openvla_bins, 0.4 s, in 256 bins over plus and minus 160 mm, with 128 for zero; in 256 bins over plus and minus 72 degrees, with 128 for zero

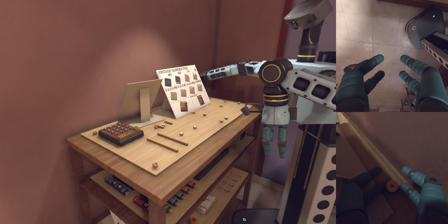R 110 -131 1522, -78 63 2, -23 -31 92, 36, tips 19 -26 131, 19 26 131, -19 26 131, -19 -26 131. L 311 106 570, 13 96 24, 54 -27 80, 30, tips 18 23 131, 19 -23 131, -19 -23 131, -19 23 131. Base. Camera 418, 0 -95 -33

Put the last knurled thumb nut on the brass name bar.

128 129 128 128 128 128 79 128 130 128 128 126 128 128 126 128 128 130 128 128 128 128 128 128 128 69 128 128 128 128 128 128 128 128 128 128 128 128 128 128 128
